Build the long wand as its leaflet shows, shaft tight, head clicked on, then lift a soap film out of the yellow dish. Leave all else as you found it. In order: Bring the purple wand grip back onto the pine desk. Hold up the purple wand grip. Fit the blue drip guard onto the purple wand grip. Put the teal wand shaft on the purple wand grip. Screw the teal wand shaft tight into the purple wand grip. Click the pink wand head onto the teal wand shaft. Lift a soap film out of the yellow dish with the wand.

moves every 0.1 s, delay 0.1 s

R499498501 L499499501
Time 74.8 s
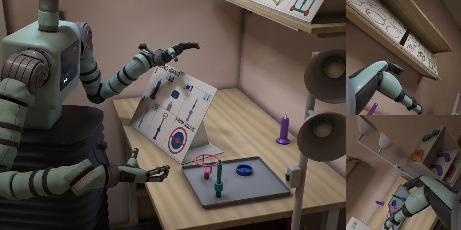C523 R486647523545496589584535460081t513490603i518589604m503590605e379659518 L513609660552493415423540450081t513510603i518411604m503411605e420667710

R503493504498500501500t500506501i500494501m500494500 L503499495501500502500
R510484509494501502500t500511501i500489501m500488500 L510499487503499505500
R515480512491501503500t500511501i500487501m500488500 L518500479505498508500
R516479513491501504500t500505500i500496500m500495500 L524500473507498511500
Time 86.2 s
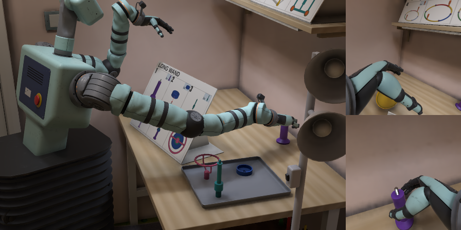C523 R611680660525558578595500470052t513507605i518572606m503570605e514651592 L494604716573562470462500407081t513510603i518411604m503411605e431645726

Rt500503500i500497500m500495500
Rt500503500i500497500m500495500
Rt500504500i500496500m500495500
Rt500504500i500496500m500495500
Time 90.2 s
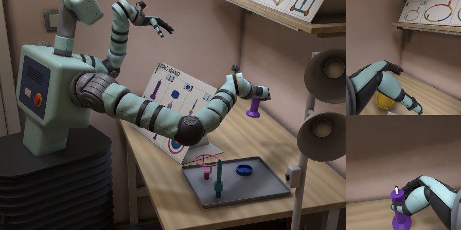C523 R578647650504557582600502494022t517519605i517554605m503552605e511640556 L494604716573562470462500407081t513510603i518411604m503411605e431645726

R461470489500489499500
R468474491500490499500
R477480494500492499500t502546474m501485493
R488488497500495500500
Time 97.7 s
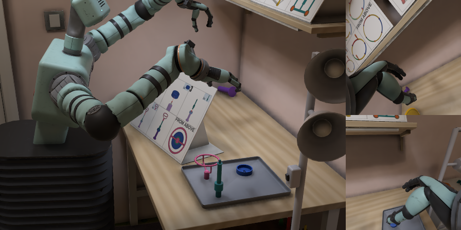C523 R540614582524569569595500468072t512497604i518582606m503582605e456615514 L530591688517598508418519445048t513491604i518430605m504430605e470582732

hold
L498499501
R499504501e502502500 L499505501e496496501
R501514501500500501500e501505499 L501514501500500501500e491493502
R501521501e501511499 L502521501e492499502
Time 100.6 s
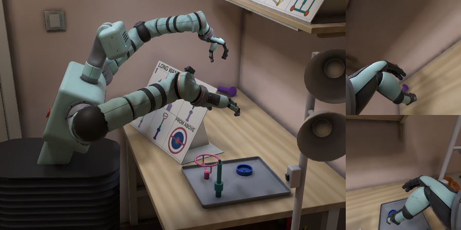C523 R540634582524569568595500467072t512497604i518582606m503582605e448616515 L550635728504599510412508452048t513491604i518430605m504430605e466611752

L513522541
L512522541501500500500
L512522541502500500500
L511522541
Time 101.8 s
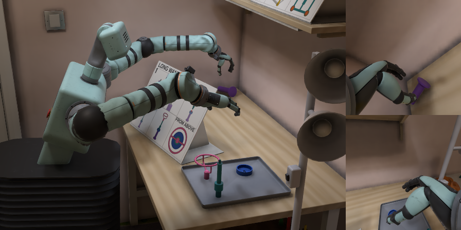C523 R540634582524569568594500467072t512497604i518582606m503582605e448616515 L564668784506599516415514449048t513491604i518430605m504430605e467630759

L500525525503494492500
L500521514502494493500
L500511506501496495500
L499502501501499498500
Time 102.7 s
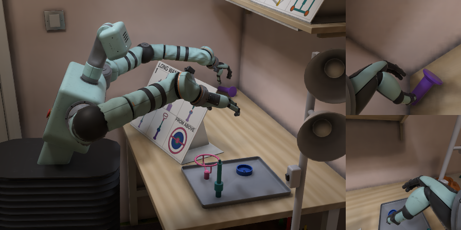C523 R540634582524569568595500467072t512497604i518582606m503582605e448616515 L565681796516596522423526442048t513491604i518430605m504430605e466637761

hold
L499498499
L499498499
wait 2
L500507501
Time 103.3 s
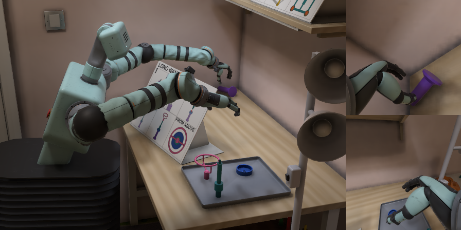C523 R540634582524569568595500467072t512497604i518582606m503582605e448616515 L565681796516596522423526442048t513491604i518430605m504430605e466637761

L500516502
L500519503
L501517503
L501514502
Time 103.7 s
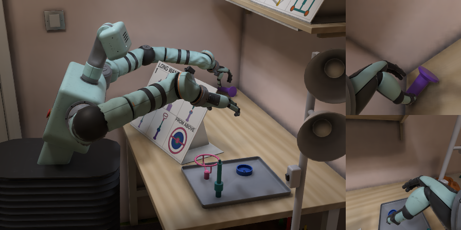C523 R540634582524569568595500467072t512497604i518582606m503582605e448616515 L566687797515596522423525442048t513491604i518430605m504430605e468640760

L500511501
L499508501
L499508501
hold
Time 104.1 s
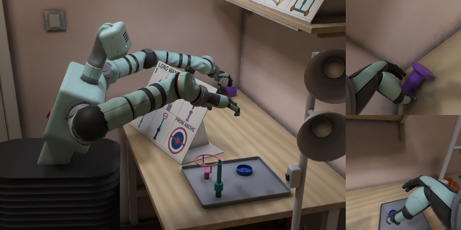C523 R540634582524569568595500467072t512497604i518582606m503582605e448616515 L567693798516596522423525442048t513491604i518430605m504430605e470643759

L499500500
hold
Lt500494500i500505500m500505500
hold
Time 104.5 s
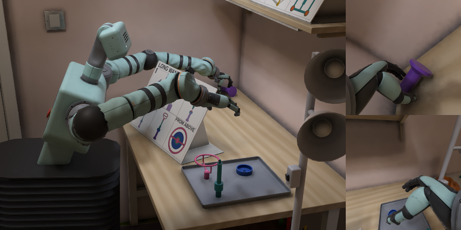C523 R540634582524569568595500467072t512497604i518582606m503582605e448616515 L567695798516596522423525442048t513491604i518430605m504431605e470644758

Li500505500m500505500
Lt500496500i500505500m500505500
Lt500496500i500505500m500505500
Li500505500m500505500
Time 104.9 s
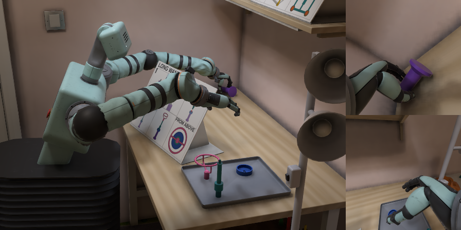C523 R540634582524569568595500467072t512497604i518582606m503582605e448616515 L567695798516596522423525442035t513484604i518437605m504437605e470644758

Lt500496500i500505500m500505500
Lt500496500i500504500m500505500
Lt500499500i500505500m500505500
Lt501492499i500505499m500503499
Lt502474492i499515495m500508497
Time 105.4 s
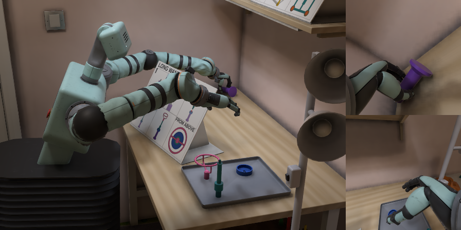C523 R540634582524569568595500467072t512497604i518582606m503582605e448616515 L567695798516596522423526442027t513482605i518442605m504443606e470644758

Lt505459480i499525489m500513494
Lt506456475i499528486m500515492
Lt506456475i499530486m501518493
Li499530485
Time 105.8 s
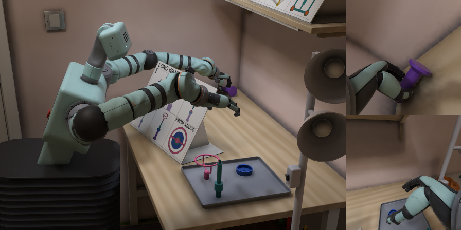C523 R540634582524569568595500467072t512497604i518582606m503582605e448616515 L567695798515596522423525442023t513479604i518444605m503443605e470644758

hold
Lm500518492
L500493497
L502485494
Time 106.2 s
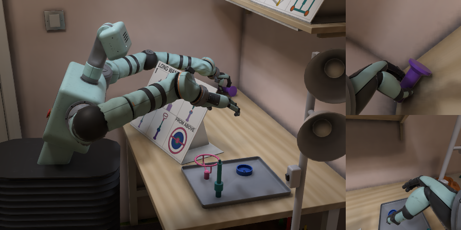C523 R540634582524569568595500467072t512497604i518582606m503582605e448616515 L567695798516596522423526442023t513479604i518444605m504443606e470644758

L503479492
L503477491500499500500
L501475487
L499473482500498501500
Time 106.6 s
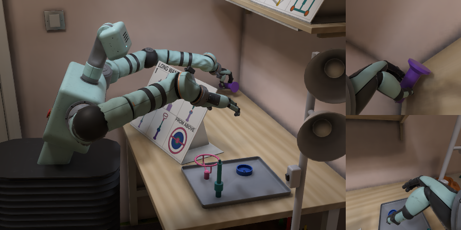C523 R540634582524569568594500467072t512497604i518582606m503582605e448616515 L569688796515596522423525441023t513479604i517444605m502444605e471641758

L496469476500497501500e499483498
L493466469499497501500e496479499
L489465464499498501500
L488466462500498502500
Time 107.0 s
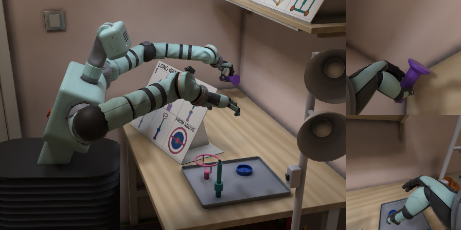C523 R540634582524569568595500467072t512497604i518582606m503582605e448616515 L568675785514597522425525438022t513479604i517444605m502444605e468633758

L488466462
L488467462500499502500
L487467462500498502500t504457475
L486468462
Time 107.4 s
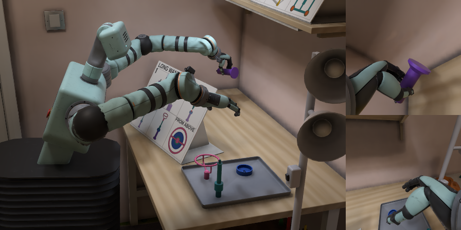C523 R540634582524569568595500467072t512497604i518582606m503582605e448616515 L563661769512597523426524437022t514479604i517444605m502444605e465626759

L486468461500499502500
L486468461
L486469460501500502500
L486470460501500503500e509481484
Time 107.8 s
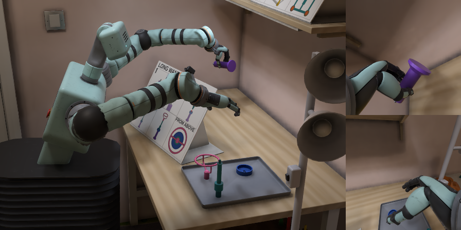C523 R540634582524569568595500467072t512497604i518582606m503582605e448616515 L557647752510597523427523436023t513479604i517444605m502443605e466620756

L485470460501499503500
L485469460501500502500
L485470460502501502500
L485470461502501503500
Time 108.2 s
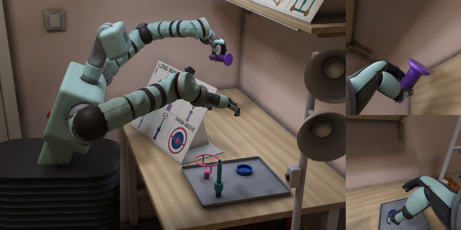C523 R540634582524569568595500467072t512497604i518582606m503582605e448616515 L550634734507596526426523436023t513479604i517444605m502443605e468611750

L485470460502501503500
L485470459503501503500
L485470460504502504500
L486470461505503505500
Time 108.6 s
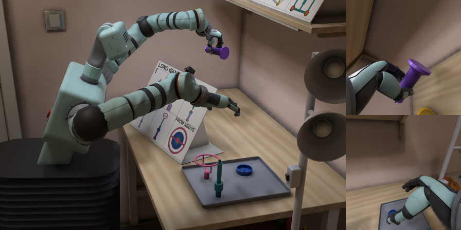C523 R540634582524569568594500467072t512497604i518582606m503582605e448616515 L544621717504595530424522438023t512479604i517444605m502443605e470601740

L488473466506503504500
L491478473505503503500
L494485484503502502500
L496493495501501501500
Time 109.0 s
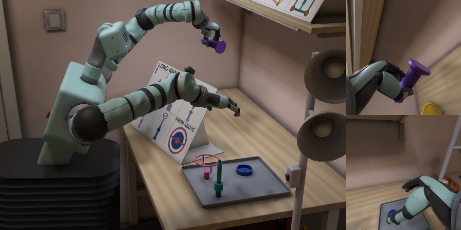C523 R540634582524569568594500467072t512497604i518582606m503582605e448616515 L539610701500593537420523444023t512479604i517444605m502443605e471591727

L498498500
L499499502500500500500
hold
hold
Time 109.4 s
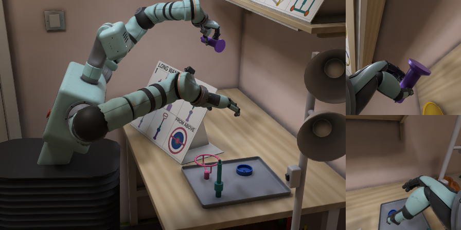C523 R540634582524569568595500467072t512497604i518582606m503582605e448616515 L539609700499592539420522445023t512479604i517444605m502443605e471590725

hold
L498498502
hold
hold
L498499501
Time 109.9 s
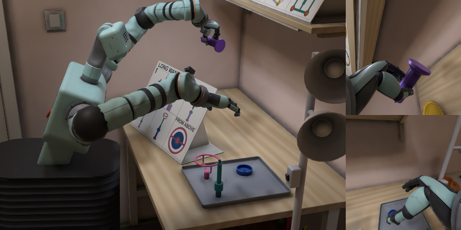C523 R540634582524569568595500467072t512497604i518582606m503582605e448616515 L539609700499592539420522445023t512479604i517444605m502443605e471590725

hold
R497498500 L498498501
R496493500e505505497 L497492500t504457476m502518492e497493497
R495485499500500499500e511513492 L496484500500500499500e491481494
R494478498e514517490 L494477500e488472493
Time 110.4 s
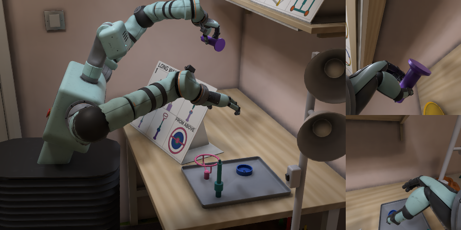C523 R540632582524569568594500467072t512497604i518582606m503582605e449616515 L538607700499592539420522445023t512479604i517444605m503443605e470588725

R494474498e513508494 L494473500e489470491
R496471499e511498499 L497471501e492472490
R498475501500500500500e509493501 L499476502e495476492
R499479502e506489501 L500478502500500499500e496478493
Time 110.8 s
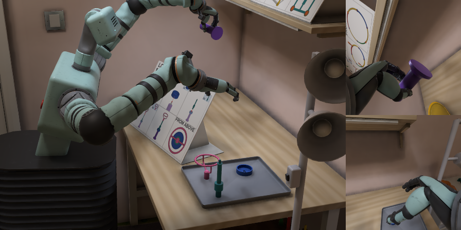C523 R539620581524568569595499467072t512497604i518582606m503582605e453617513 L537594700500592539420523445023t509478604i518444605m504442606e464574721

R499480501e504487502 L500480501e497480494
R499479500e503486502 L499480500e498480494
R499479500e503485502 L498479500t509457476m500520491e498480494
R499480501e503484503 L499480501e498481494
